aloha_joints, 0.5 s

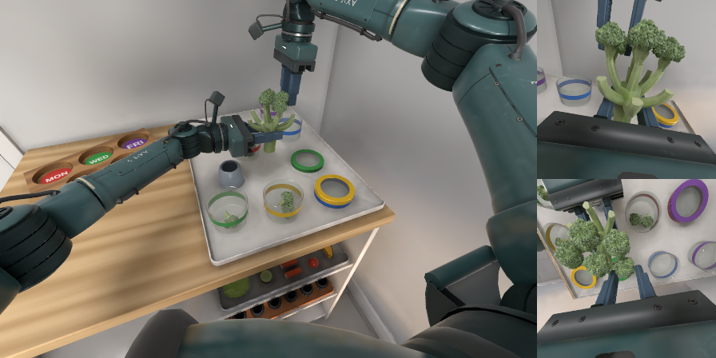R joints 108 33 -101 55 -72 97 -68, 591 -271 1029, -1 9 -100, 100 0 -1, 31. L joints 73 -2 -82 47 -21 40 -91, 557 -223 965, 0 -100 -10, -100 0 0, 33. Torso joints 331. Base. Head -21 43. Camera 107 -30 1263, 68 -27 -69, -37 -93 0
[1.279, -0.037, -1.433, 0.829, -0.361, 0.704, -1.594, 0.30, 1.892, 0.570, -1.756, 0.951, -1.259, 1.692, -1.189, 0.28, 0.331, 0.000, 0.000, 0.000, -0.375, 0.754]

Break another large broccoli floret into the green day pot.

[1.278, -0.037, -1.434, 0.826, -0.362, 0.707, -1.597, 0.18, 2.013, 0.495, -1.752, 0.817, -1.195, 1.825, -1.168, 0.19, 0.331, 0.000, 0.000, 0.000, -0.375, 0.754]
